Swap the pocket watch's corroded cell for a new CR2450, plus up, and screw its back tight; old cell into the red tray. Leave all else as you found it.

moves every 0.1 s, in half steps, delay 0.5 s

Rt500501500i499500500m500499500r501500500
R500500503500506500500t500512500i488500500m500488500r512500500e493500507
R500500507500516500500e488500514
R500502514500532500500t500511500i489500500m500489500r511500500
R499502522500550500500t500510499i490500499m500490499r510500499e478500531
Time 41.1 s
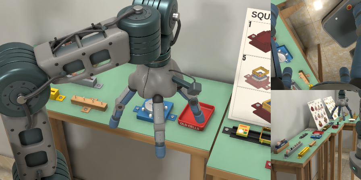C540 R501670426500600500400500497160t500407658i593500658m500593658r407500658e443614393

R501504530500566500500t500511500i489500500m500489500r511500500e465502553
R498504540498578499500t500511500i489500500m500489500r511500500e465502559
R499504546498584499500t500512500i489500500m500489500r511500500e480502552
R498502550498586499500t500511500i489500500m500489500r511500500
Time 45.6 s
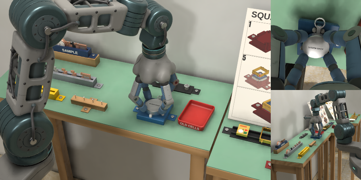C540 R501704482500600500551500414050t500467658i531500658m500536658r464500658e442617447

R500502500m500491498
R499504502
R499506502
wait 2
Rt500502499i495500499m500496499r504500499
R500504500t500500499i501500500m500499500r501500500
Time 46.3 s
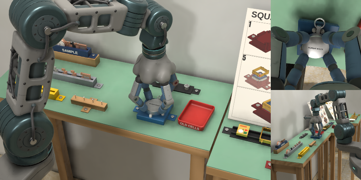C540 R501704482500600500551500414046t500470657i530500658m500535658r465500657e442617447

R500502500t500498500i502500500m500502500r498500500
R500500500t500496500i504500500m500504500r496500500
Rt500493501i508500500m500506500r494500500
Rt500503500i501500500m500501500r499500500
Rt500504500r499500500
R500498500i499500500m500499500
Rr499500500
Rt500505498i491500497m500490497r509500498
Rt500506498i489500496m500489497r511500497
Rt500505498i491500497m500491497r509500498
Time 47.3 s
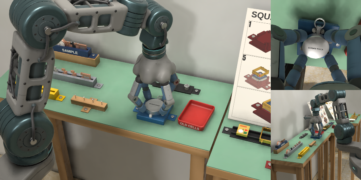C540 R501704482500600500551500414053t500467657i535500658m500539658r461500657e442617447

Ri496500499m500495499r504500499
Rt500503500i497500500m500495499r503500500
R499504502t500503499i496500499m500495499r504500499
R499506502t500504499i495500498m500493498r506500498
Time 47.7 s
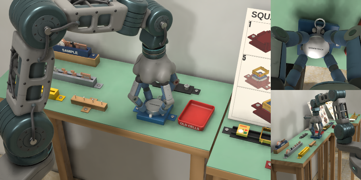C540 R501704482500600500551500414043t500472656i528500656m500534657r466500656e442617447

Rt500505499i493500498m500492498r507500498
R500508500t500505499i493500498m500491498r507500498
Rt500505498i492500497m500490497r509500497
Rt500506498i490500496m500489496r510500497
R499510502500500500500t500507497i489500495m500488495r511500496
Ri488500495m500487495r512500496
Rt500508497i487500494m500486495r513500495
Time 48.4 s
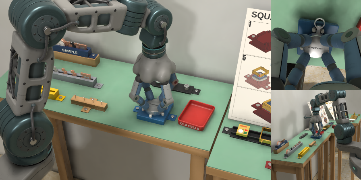C540 R501703482500600500551500414034t500477656i524500655m500529656r471500655e442617447

R500510500500498500500t500509496i486500493m500484494r515500494
R500510500500490500500t500510496i485500493m500483493r516500494
R500510500500476500500t500510495i483500492m500482492r517500493
R500510500500450500500
R500510500502426501500t500512494i481500490m500480491r519500491
R500510500502406501500t500513494i480500490m500479490r520500491
R502510501500392500500i479500489m500478490r521500490
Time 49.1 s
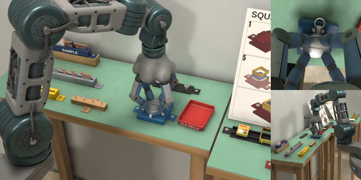C540 R501703482501600500552500415034t500477655i524500655m500529656r471500655e442617447

R503510502500386500500t500514493i478500488m500476489r523500489
R504510501500386500500
R506510502502386501500t500516492i476500487m500474487r525500488
R508510503502386501500i475500486m500473487r526500487
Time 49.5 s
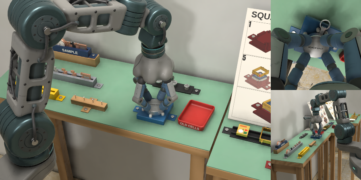C540 R501703482500600500581500442034t500477655i523500655m500529656r471500655e442617445

R508510503500386500500t500517491i474500485m500472486r527500486
R508510503501386498500t500518491i473500484m500471485r528500486
R509510504502386501500t500519490i472500483m500470484r529500485
R508510506502386501500
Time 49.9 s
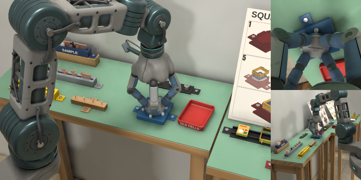C540 R500703481500600500598500520034t500477655i523500655m500529656r471500655e444616443

R507510507501386498500
R507510507501386498500e520502485
R507510510502386501500
R505510511502386501500
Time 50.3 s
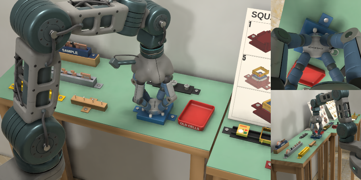C540 R500703481500600500551500586034t500477655i523500655m500529656r471500655e446616440

R505510511501386498500
R501510513503384500500
R501510513502386501500
R498510513500392500500
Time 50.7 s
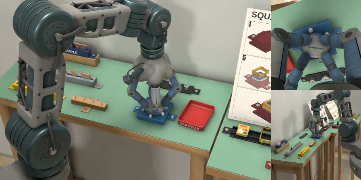C540 R500703480500600499472500596034t500477655i524500655m500529656r471500655e449616436

R496510512502410501500
R495510511502434501500t500518490
R493508510502462501500t500511494i481500490m500478490r521500491
R493506510t500497499i499500498m500495498r505500498
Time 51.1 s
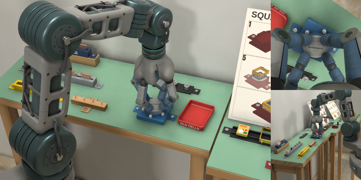C540 R501703480500600500411500545034t500477655i524500655m500529656r471500655e452616434

R494504508t500487502i513500502m500507502r493500502
R493502507500502500500t500485503i515500502m500509502r490500502
R498502503500522500500t500486503i515500503m500512503r488500503
R501502498500544500500t500495501i513500502m500507501r494500501
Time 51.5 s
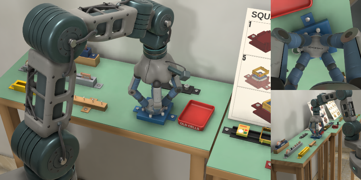C540 R502703481500600500400500490034t500477655i524500655m500529656r471500655e453617432

R501500498500572500500i505500501m500502500
R501500498500594500500i499500500
R501500498500604500500
R500500500500608500500i497500500
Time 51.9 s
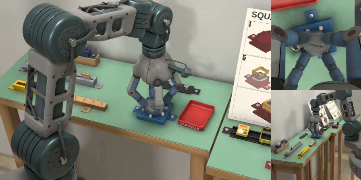C540 R501703482500600500401500489051t500464657i533500656m500534657r465500657e453617433

R499500502500608500500
R499500502500608500500
R499500502499608502500
R499500502499608502500
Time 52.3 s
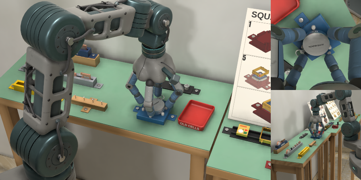C540 R501703481500600500411500545058t500462658i540500658m500538657r462500657e451616435

R500500500500608500500
R500500500500608500500
R500500500500608500500
R500500500500610500500
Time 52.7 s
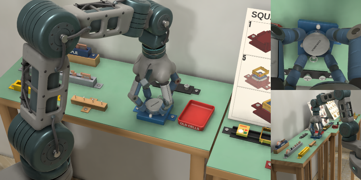C540 R501703481500600500470500595058t500462658i538500658m500538657r462500657e448616437

R500500500500610500500
R500500500499608502500
R500500500499608502500
R500500500500608500500
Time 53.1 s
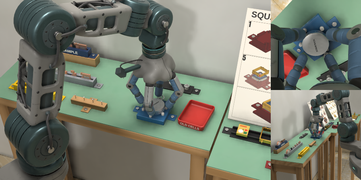C540 R501703481500600500548500588058t500462658i538500658m500538657r462500657e446616440

R500500500498608499500e493500507
R500500500500608500500
R500500500500610500500
R500500500500610500500
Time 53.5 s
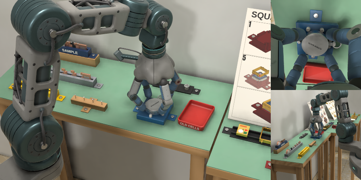C540 R501703481500600500597500526058t500462658i538500658m500538657r462500657e444616444

R499500502500608500500
R500500500500608500500
R500500500500608500500
R500500500500608500500
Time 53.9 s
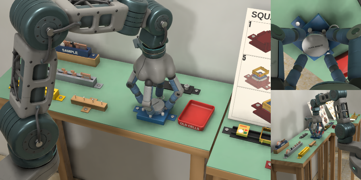C540 R501703481500600500585500448058t500462658i538500658m500538657r462500657e442617446

R498500499499608502500
R500500500499602502500
R500500500498582499500
R500500500498560499500
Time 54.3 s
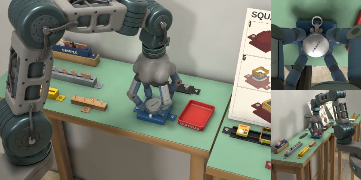C540 R501703482500600500521500402058t500462658i538500658m500538657r462500657e441617448

R500500500500532500500
R500502500
hold
hold
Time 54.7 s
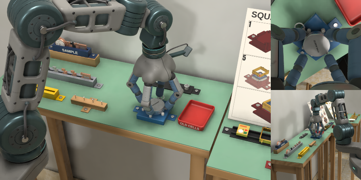C540 R501703481500600500448500415058t500462658i538500658m500538657r462500657e440618450

hold
Rt500505500i495500500m500495500r504500500
hold
Rt500505500i494500500r504500500
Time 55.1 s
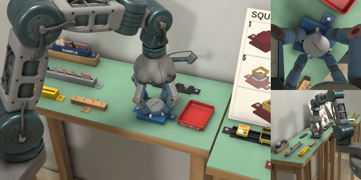C540 R501704481500600500432500427058t500462658i538500658m500538657r462500657e439618450

Rt500505500i494500500m500495500r504500500
Rt500505500i499500500m500500501r504500500
Rt500505500m500501500r504500500
Rt500500499r504500500
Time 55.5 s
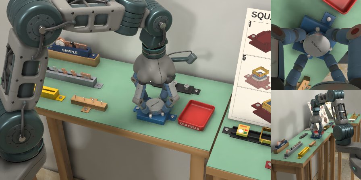C540 R501704481500600500432500427051t500465658i535500658m500535657r464500657e439618450

R500502500t500505498i492500497m500492497r505500498
Rt500506498i489500497m500488497r507500498
Rm500490497
Rm500492498r506500498
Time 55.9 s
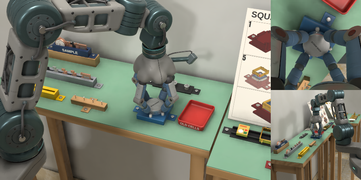C540 R501704482500600500432500427047t500469658i534500658m500535658r469500657e439618450

R500506500t500504499i493500498m500493498r506500498
Rt500504499i493500498m500493498r506500498
R499510502t500505498i492500497m500492498r506500498
Rt500505498i491500497m500491497r507500497
Rt500505498i490500497m500490497r509500497
Rt500506498i489500496m500489496r510500496
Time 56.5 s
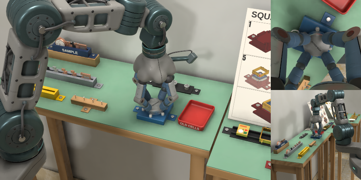C540 R501703481500600500432500427034t500474656i526500656m500528656r474500656e439618450

Rt500507497i488500495m500487495r511500495
Rt500508497i486500495m500486495r512500495
R499510502500490500500i485500493m500485494r513500494
R499510502500470500500t500509496i484500493m500484493r515500494
R500510500502442501500t500510495i483500492m500483492r516500493
R500510500502418501500t500511495i482500491m500481492r517500492
R500510500500402500500t500512495i481500491r518500492
R500510500500394500500i480500491m500479491r519500491
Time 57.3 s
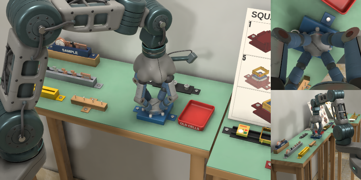C540 R501703481500600500434500425033t500475656i526500656m500528656r474500656e439618450

R500510500500392500500t500513494i478500490m500478490r520500490
R500510500502392501500t500514494i477500489m500477489r522500490
R502510501502392501500t500515493i476500488m500476488r523500489e514496483
R502510501500392500500i475500487m500475488r524500488
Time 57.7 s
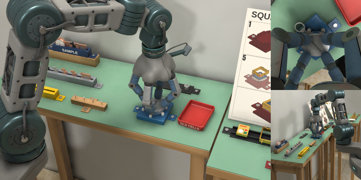C540 R501703481500600500482500402033t500475656i526500656m500528656r474500656e440618449

R503510500500392500500t500516492i474500486m500474487r525500487
R503510500502392501500t500517492i473500486m500472486r526500487
R504510501502392501500t500518491i472500484m500471485r527500485
R503510502500392500500
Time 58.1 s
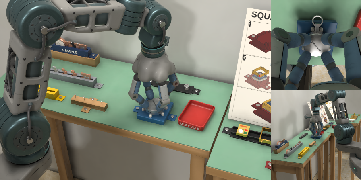C540 R501703481500600500557500418033t500475656i526500656m500528656r474500656e441617447

R503510502500392500500t500519490i470500483m500469483r529500484
R503510502502392501500t500520490i469500482r530500483
R503512502502392501500m500468482
R505512503500392500500
